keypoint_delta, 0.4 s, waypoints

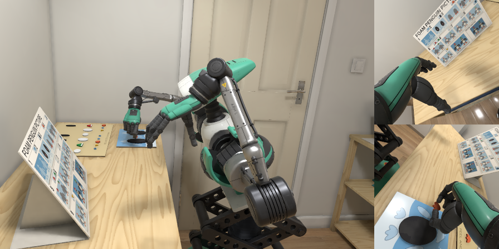R -213 513 1402, 0 100 -1, 2 -1 -100, 9, tips 17 30 106, 18 64 108, 7 44 67, -10 42 60, -21 41 54. L -19 289 774, -1 100 0, 99 1 13, 96, tips 15 12 123, 21 -106 124, 4 -106 125, -13 -107 122, -28 -104 102. Base. Camera 561, 2 29 96, 100 -7 0

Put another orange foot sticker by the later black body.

R558514542502499489500499507t500503499i500497499m500499500r500499500l500500500 L500500500 B500500500
